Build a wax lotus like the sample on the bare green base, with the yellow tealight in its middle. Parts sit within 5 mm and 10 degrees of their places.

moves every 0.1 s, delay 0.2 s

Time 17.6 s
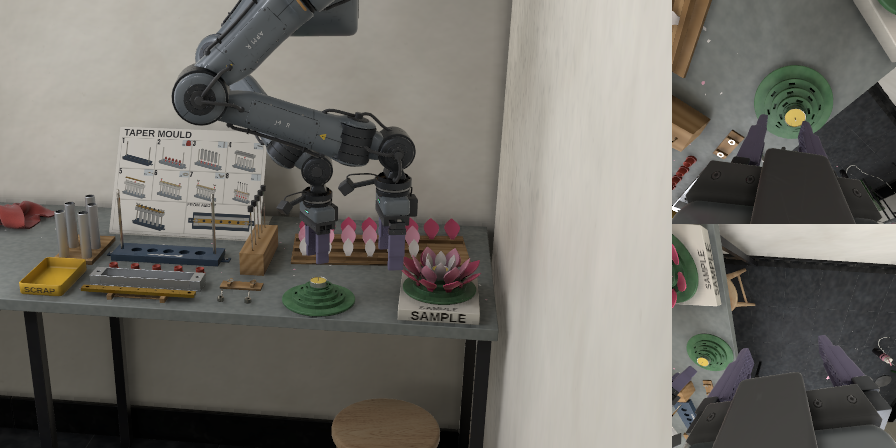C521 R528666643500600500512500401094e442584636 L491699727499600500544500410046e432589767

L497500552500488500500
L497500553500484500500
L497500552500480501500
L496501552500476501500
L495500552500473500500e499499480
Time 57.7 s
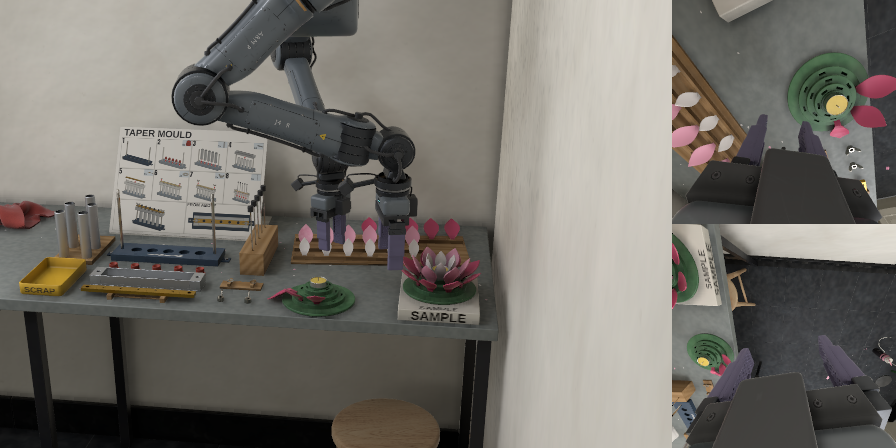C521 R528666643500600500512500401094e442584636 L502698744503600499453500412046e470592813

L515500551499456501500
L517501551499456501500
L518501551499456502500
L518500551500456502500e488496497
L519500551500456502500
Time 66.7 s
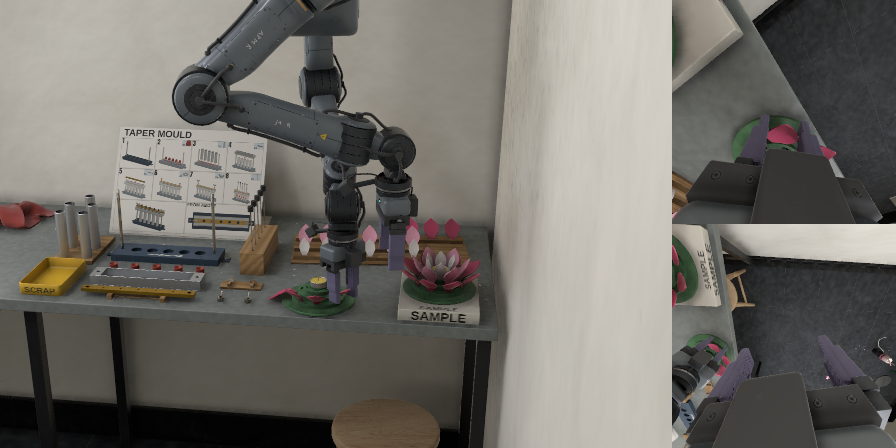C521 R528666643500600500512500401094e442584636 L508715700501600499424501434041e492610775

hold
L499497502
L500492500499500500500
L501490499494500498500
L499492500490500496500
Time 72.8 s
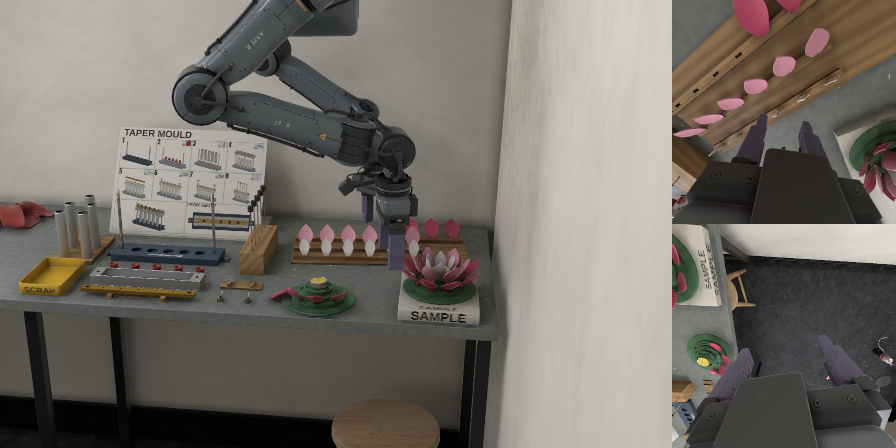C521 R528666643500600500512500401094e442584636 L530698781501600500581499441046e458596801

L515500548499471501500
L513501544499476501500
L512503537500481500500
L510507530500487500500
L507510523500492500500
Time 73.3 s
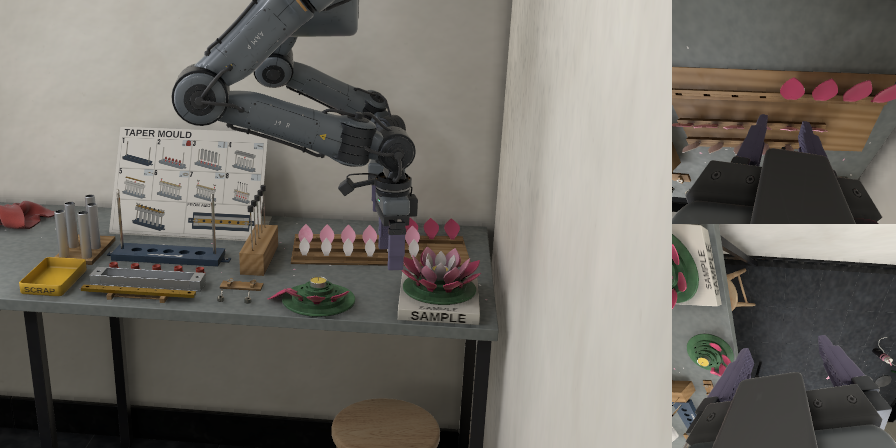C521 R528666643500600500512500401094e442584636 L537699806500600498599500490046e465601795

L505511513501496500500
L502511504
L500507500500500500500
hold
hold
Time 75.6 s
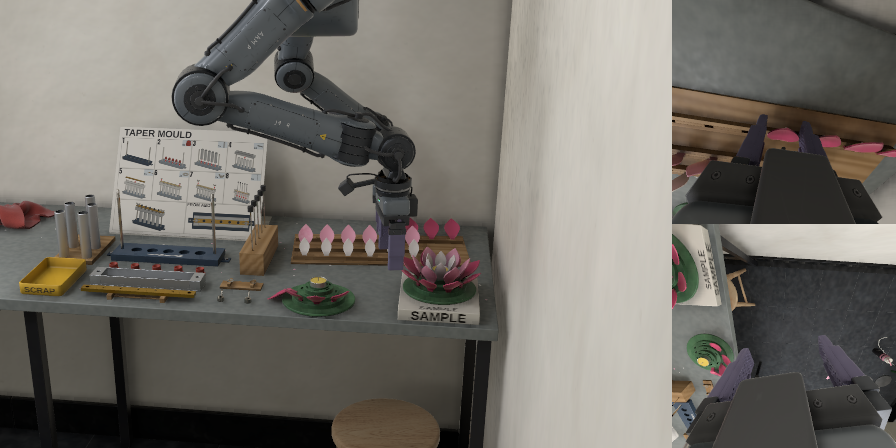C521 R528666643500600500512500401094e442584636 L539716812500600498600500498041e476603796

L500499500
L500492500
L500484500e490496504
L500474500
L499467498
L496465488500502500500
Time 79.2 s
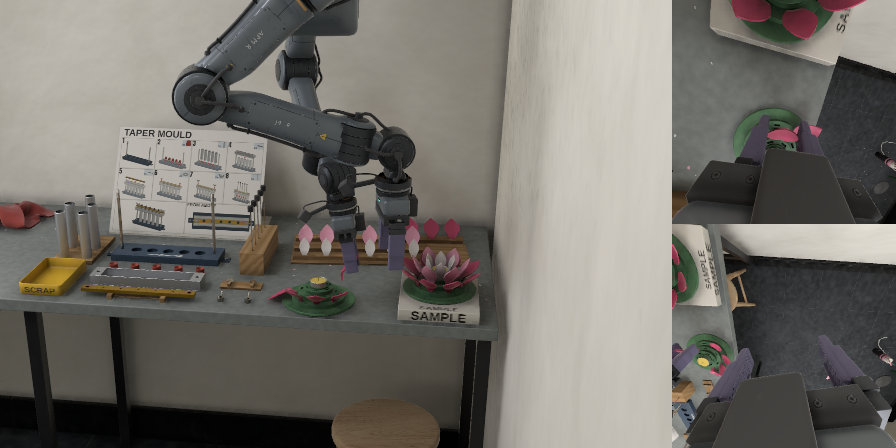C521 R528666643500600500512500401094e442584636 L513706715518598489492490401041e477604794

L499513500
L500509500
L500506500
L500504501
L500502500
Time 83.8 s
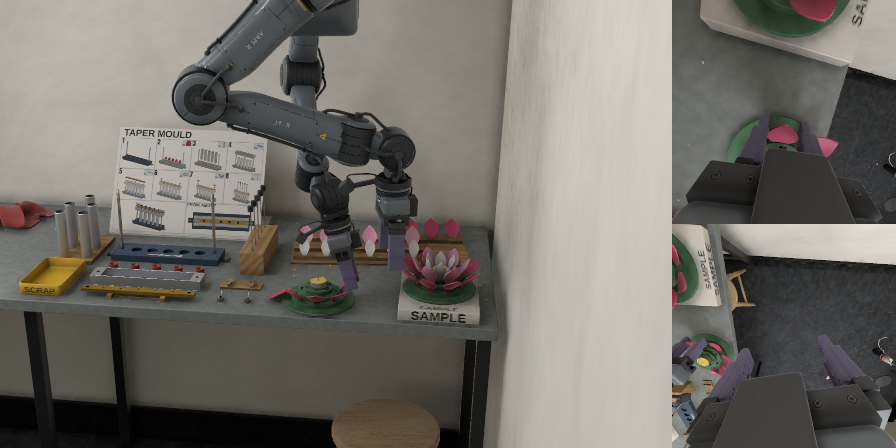C521 R528666643500600500512500401094e442584636 L513714715521598495493497400041e481607787

L501504499501500504500
L500502499500500502500
hold
L500500500
hold
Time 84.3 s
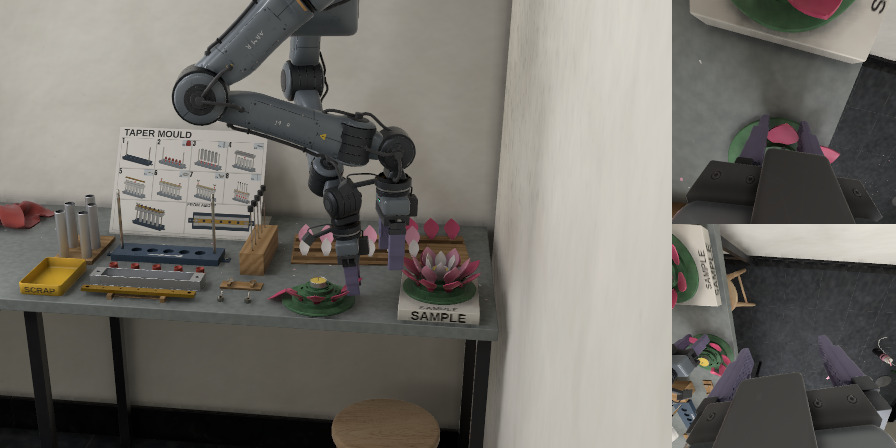C521 R528666643500600500512500401094e442584636 L514716715514599500493501400041e481608783

L500500500499500500510
L500500500500500500505
hold
L500500499
hold
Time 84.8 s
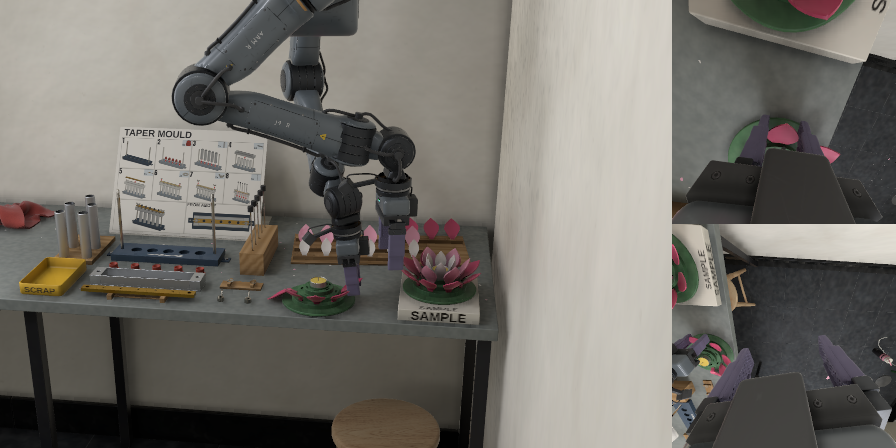C521 R528666643500600500512500401094e442584636 L514716715514599500493501400041e481608783

hold
L500499500
L500492500
L500483500e502497512
L500475500
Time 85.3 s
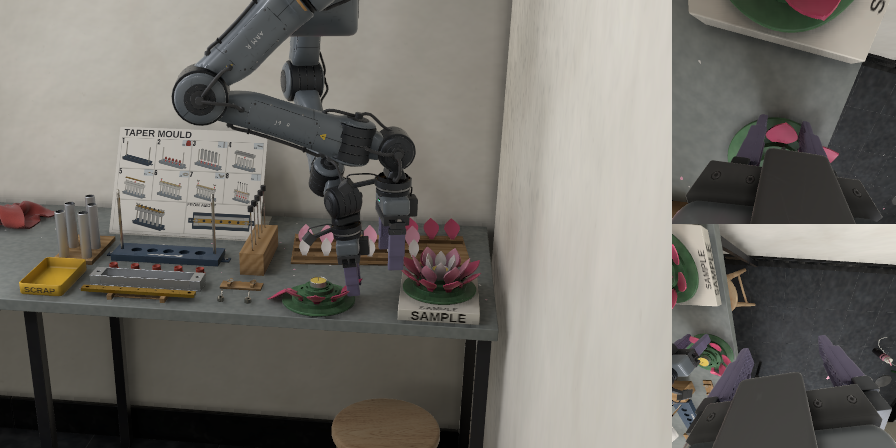C521 R528666643500600500512500401094e442584636 L514713714514599500493501400046e481608784

L500472501499501500500
L496477504495507502500
L492484508491514504500
L489485512488520503500
L486484512486525501500
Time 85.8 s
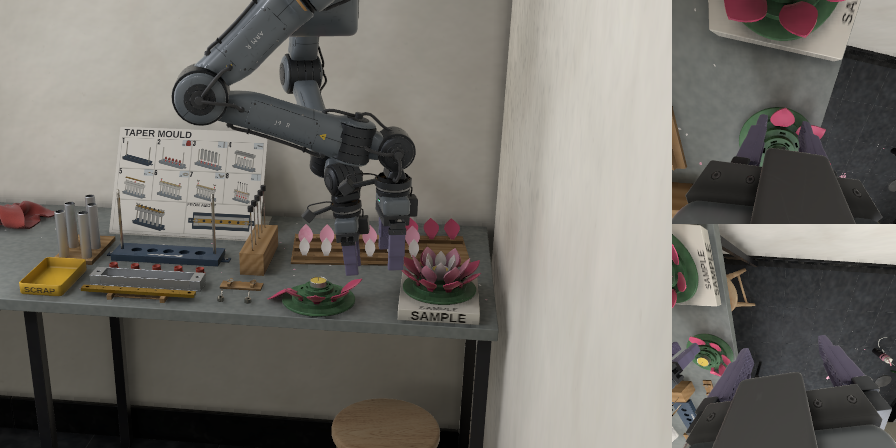C521 R528666643500600500512500401094e442584636 L512702716510599491482493402046e478604795

L483484513486529498500
L480485512487530494500
L477488511489529490500
L474490510490529486500
L473492508493530482500
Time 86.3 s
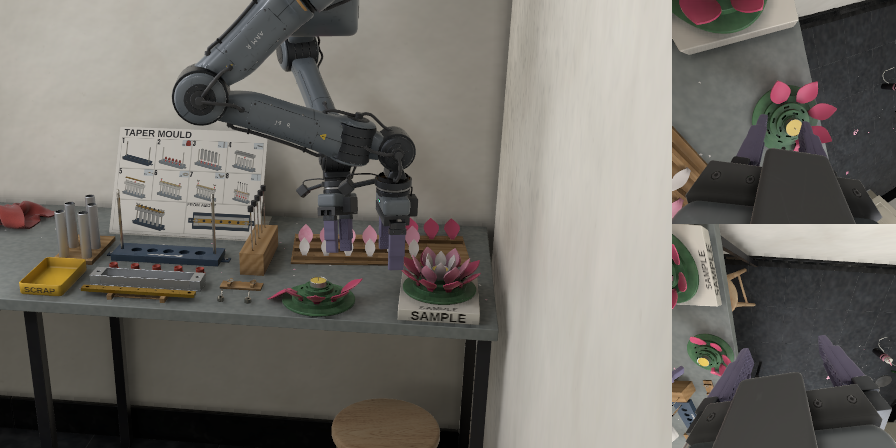C521 R528666643500600500512500401094e442584636 L502694723505593465434477429046e477593814

L472494508496530479500
L471496506498530477500
L471499505501530475500
L472502504504530473500
L472504502507530471500e490505492
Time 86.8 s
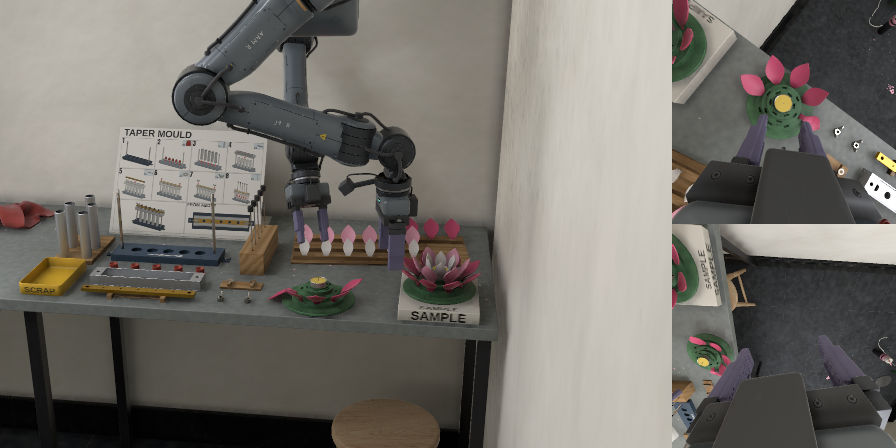C521 R528666643500600500512500401094e442584636 L485691727518586453402512485046e473586822

L473506500510530470500
L475508499513530470500
L476511497517530470500
L479513496520530470500
L482515493524530472500
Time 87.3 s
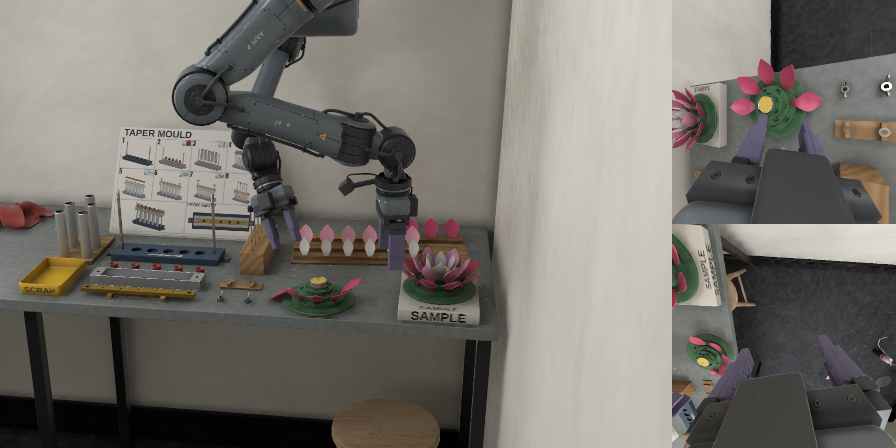C521 R528666643500600500512500401094e442584636 L471696726538582457432556546046e466591813

L486518491527530473500
L490521489530530475500
L493522488532529477500
L496521488529524482500
L497517490524518488500
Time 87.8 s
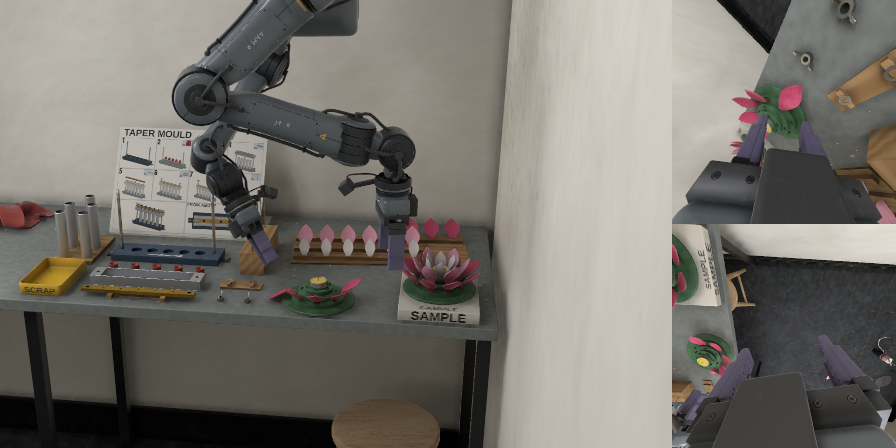C521 R528666643500600500512500401094e442584635 L465705722555579472492539592046e457601787

L499510496514510494500
hold
L501501502501500500500
L501500500500500500500
L501501499
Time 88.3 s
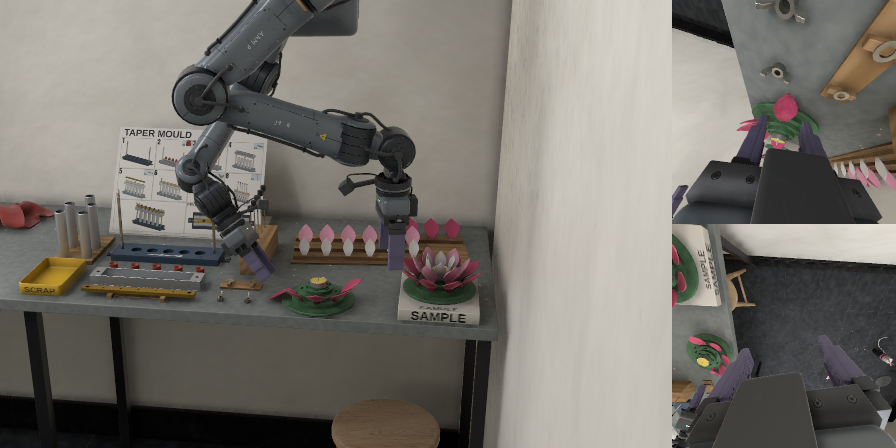C521 R528666643500600500512500401094e442584636 L465710719559578480512516598046e454603773

L505507500
L510514498
L512517496
L511516497
L509513498
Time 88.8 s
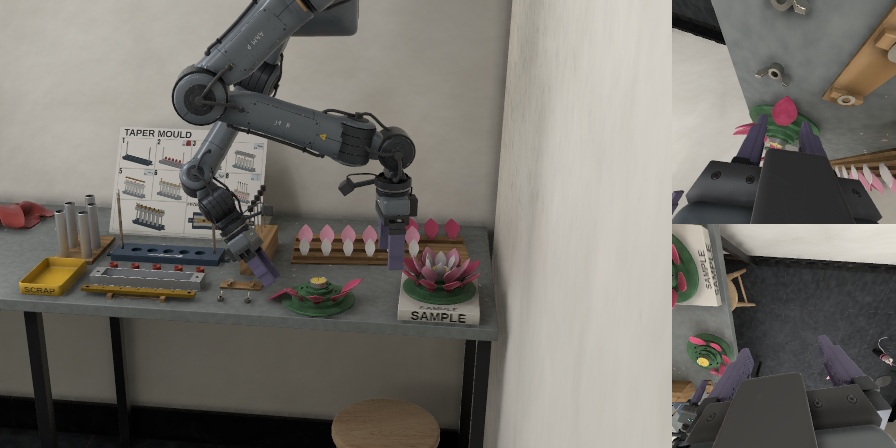C521 R528666643500600500512500401094e442584636 L468715718560577479512517598046e455604769

L507510498
L505507498
L503504498
L501502500
hold
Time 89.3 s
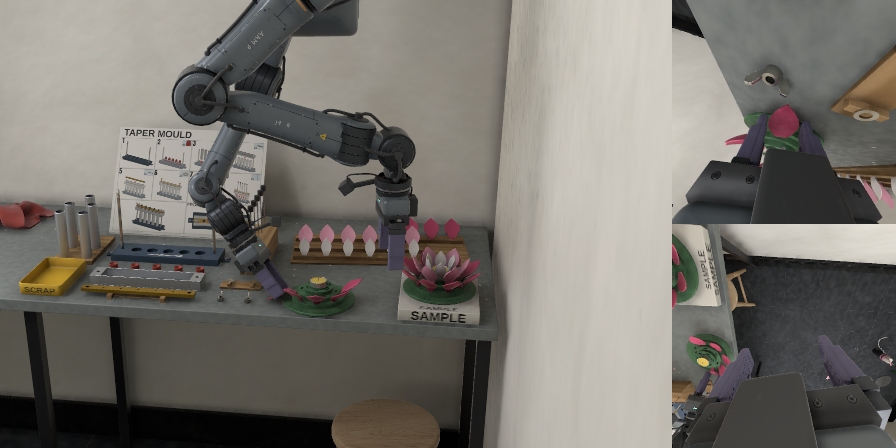C521 R528666643500600500512500401094e442584636 L472720717560578479512517598046e456604763

hold
L500501500500500500491
L501501500
hold
hold
hold
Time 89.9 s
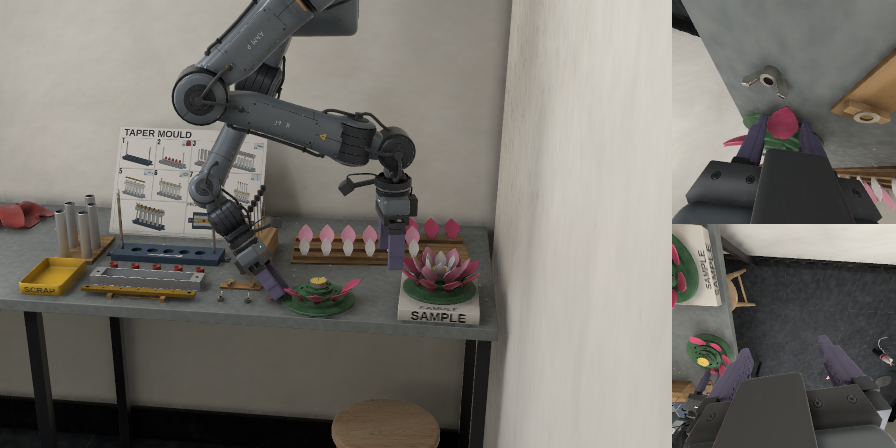C521 R528666643500600500512500401094e442584636 L472720717560578479512517598046e456604763

hold
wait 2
L500498499
L500495500
L500491500
L501489501500501501500e508502521
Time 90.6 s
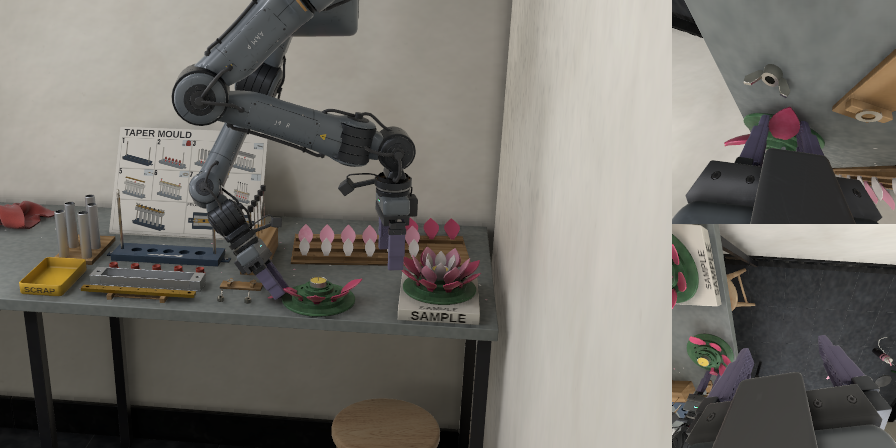C521 R528666643500600500512500401094e442584636 L472719717560578479512517598041e457605765

L501489501501501507500e518503534
L500489501502502513500e523502543
L499489501504503519500
L499489501505503525500
L502488500504504529500
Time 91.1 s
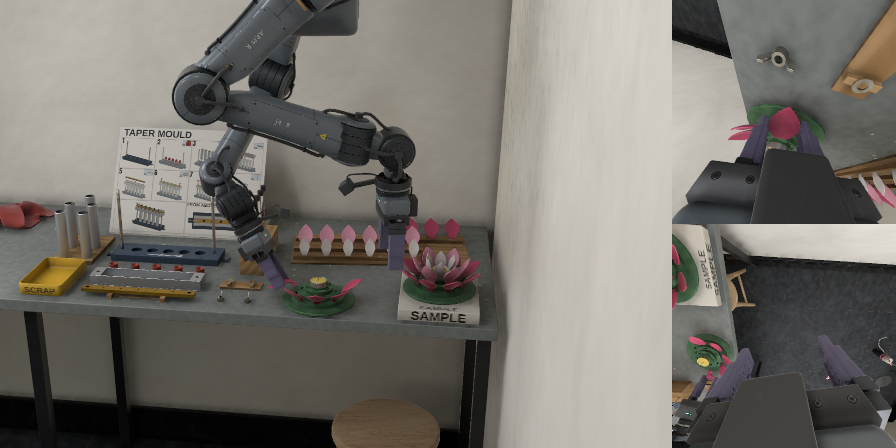C521 R528666643500600500512500401094e442584636 L472713718544588481512515598041e466605783

L503490499504504528500
L503492499504504526500e504493519
L503493498504503525500e485494506
L503494500504503524500e479499492
L504496500504503523500e481505478
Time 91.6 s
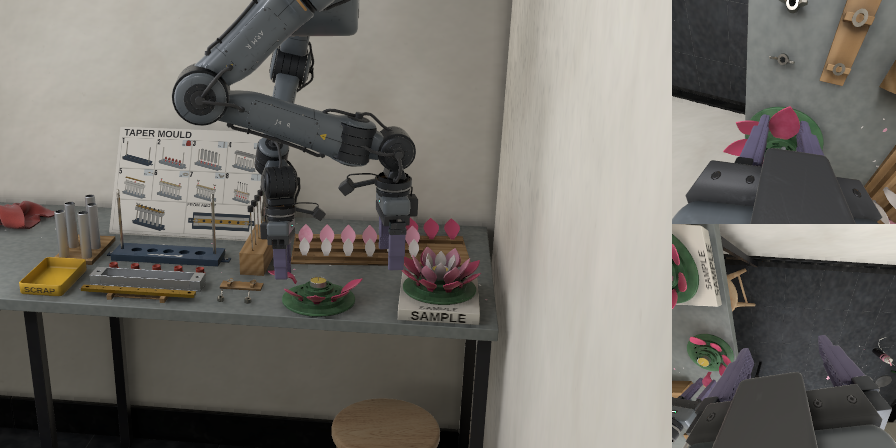C521 R528666643500600500512500401094e442584636 L473708717495599488511512599041e471601798

L505497501505503523500e482509462
L504498501505503524500
L504498501505502525500
L502498500505502523500
L499498498503502517500
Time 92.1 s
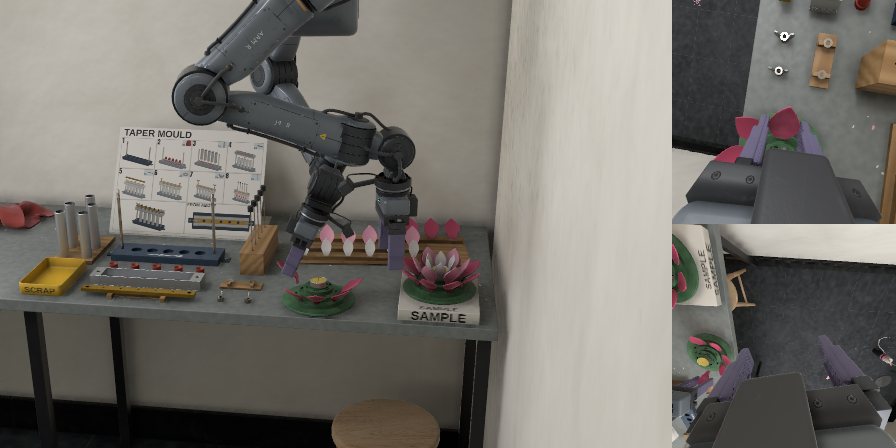C521 R528666643500600500512500401094e442584636 L477706718454589497512509599041e464606776

L498499497501501511500
hold
hold
hold
hold
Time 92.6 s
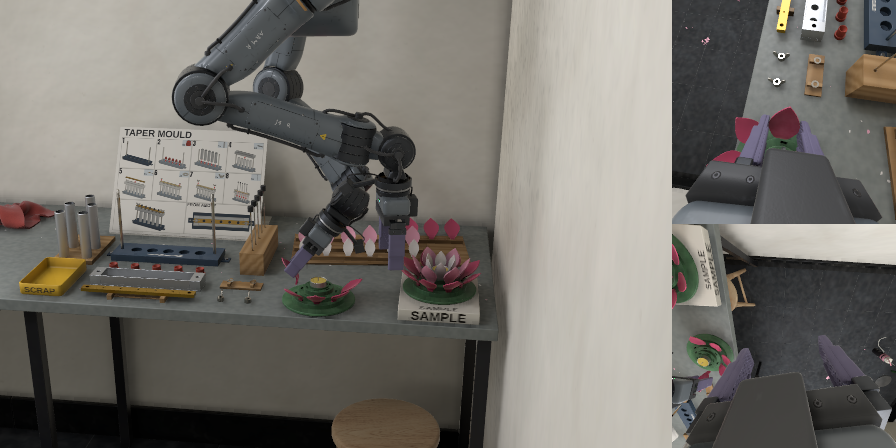C521 R528666643500600500512500401094e442584636 L477705718439579500513509599041e468608762

hold
hold
L499500499
hold
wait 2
L499506500500494498500
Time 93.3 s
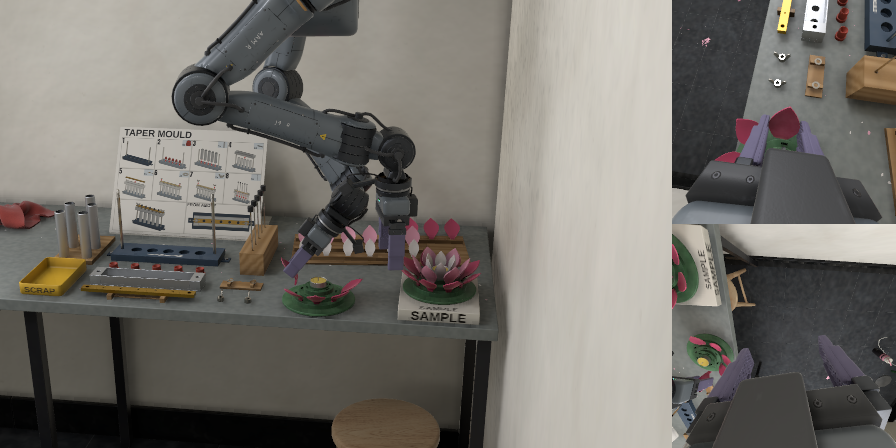C521 R528666643500600500512500401094e442584636 L476705717439579500512509599041e468608762

L498511499500489496500
L498512500500492497500
L500511500
L501508500
L501504500
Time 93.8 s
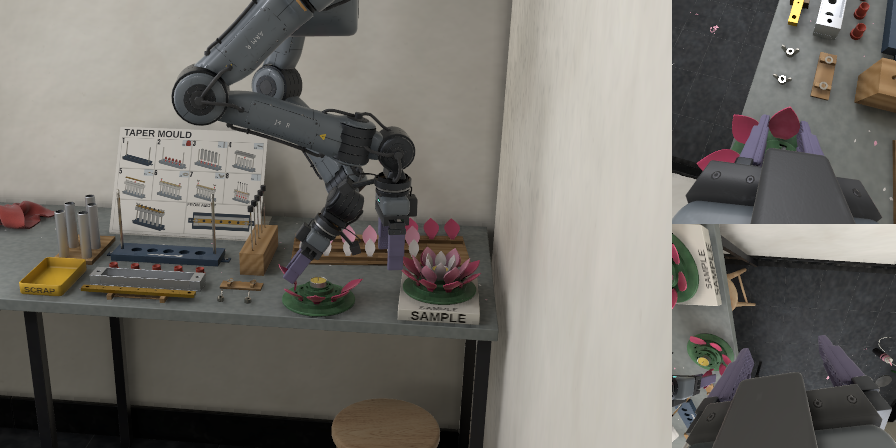C521 R528666643500600500512500401094e442584636 L476710717442581494502509600041e468608767

L500501501
L501500501
L501501502
L501501502501500499500
L500502501503500496500
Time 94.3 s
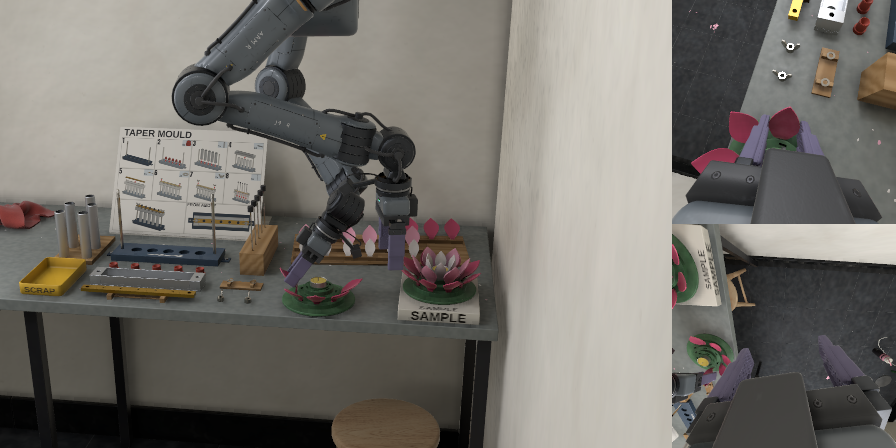C521 R528666643500600500512500401094e442584636 L476711717442581494502509600041e469608767

L498503498505500492500
L496504497506500490500
L496504497505500491500
L497504498503500493500
L499503499500500496500
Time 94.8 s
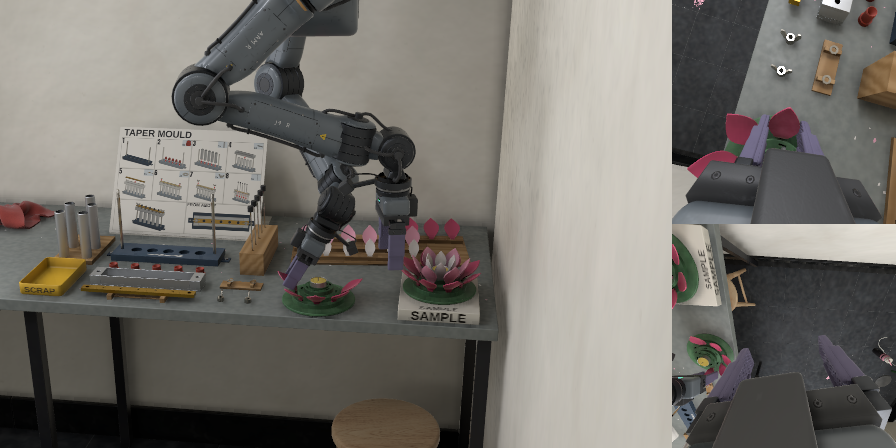C521 R528666643500600500512500401094e442584636 L475713717455589502503499600041e468608773

L500502499499500498500
hold
hold
L500500499500500500510
L500500499500500500505
hold
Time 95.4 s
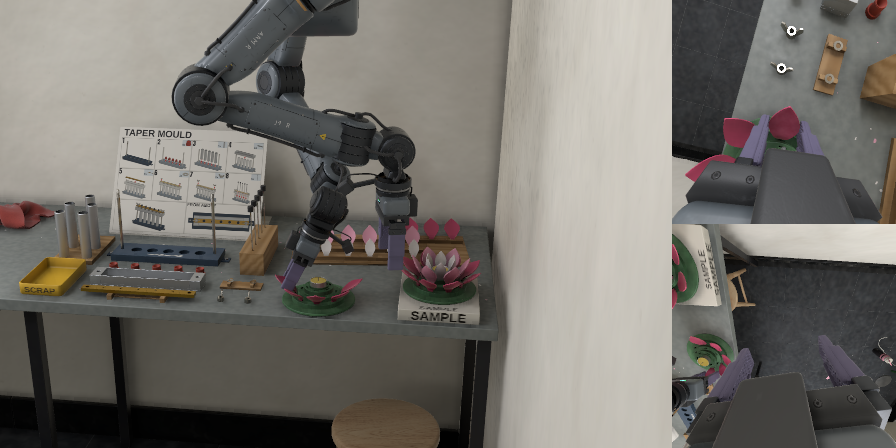C521 R528666643500600500512500401094e442584636 L475714717457590503503498600041e468607775

hold
hold
hold
hold
L500499499
L500493500
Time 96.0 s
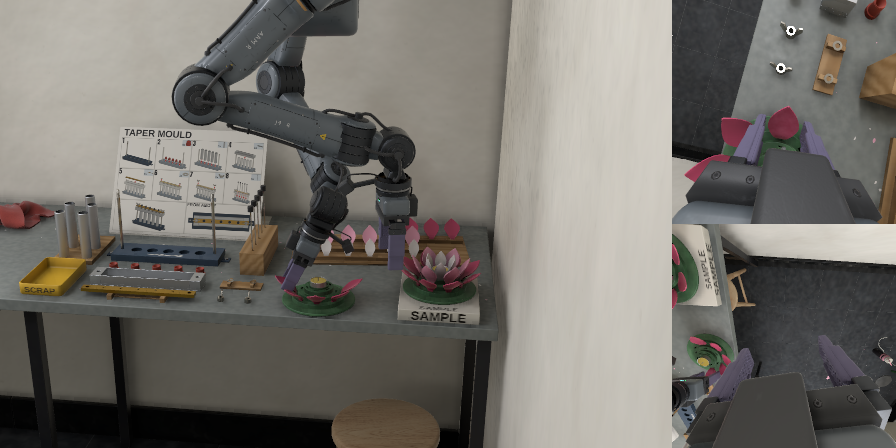C521 R528666643500600500512500401094e442584636 L475714717457590503503498600050e468607775

L500485500
L501476500
L504471501501498500500
L508475509506489497500
L510483517511479494500
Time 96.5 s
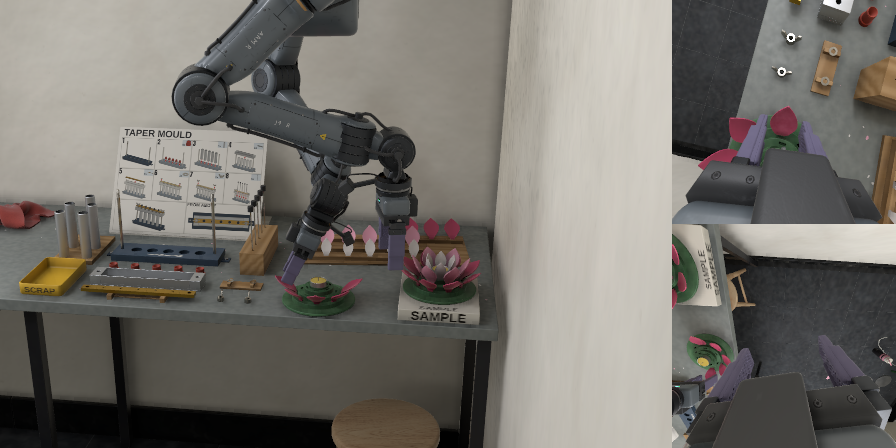C521 R528666643500600500512500401094e442584636 L476706717457590502502499600046e462605777

L513485522514469490500
L516485524515461486500
L518486526513457484500e499483546
L520488529510456483500e506482547
L523491531507455482500e509482543
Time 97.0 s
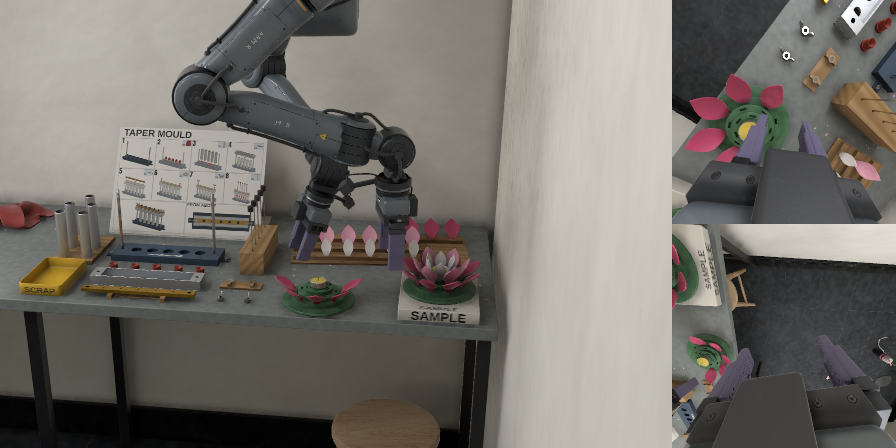C521 R528666643500600500512500401094e442584636 L483696727473596504449482584046e456598794

L525494533504455482500e506482535
L527496534500455483500e495481525
L529498536498455484500
L530500537495455486500
L531501538492456487500
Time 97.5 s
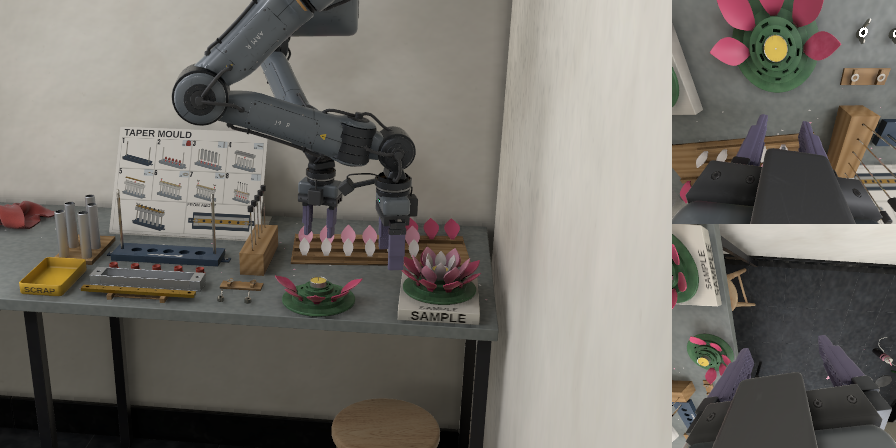C521 R528666643500600500512500401094e442584636 L496692745503600501401503513046e455588810

L531503540491456490500
L531505540489456493500
L531506538488455497500
L530506539488455500500
L530507538488455502500
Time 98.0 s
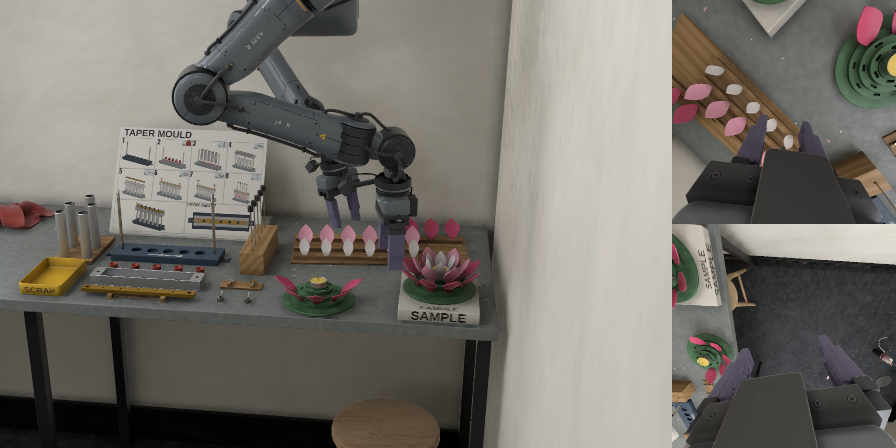C521 R528666643500600500512500401094e442584636 L513693766523597497428516433046e446582811

L529509538488455504500
L530509537488455505500
L530509536489455506500
L529509534490454507500
L528509532491453508500
